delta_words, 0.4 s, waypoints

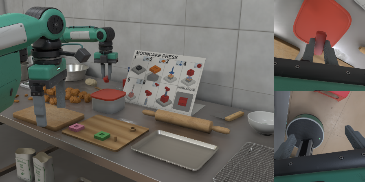R -204 274 705, 0 100 0, -13 0 -99, 110. L -151 402 1515, 0 100 -1, 98 0 -20, 21. Base. Camera 575, 0 30 95, 100 0 0

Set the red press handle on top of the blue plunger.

R right 0 L right 8 up 33 away 142 ccw 25 close 21 B500500500
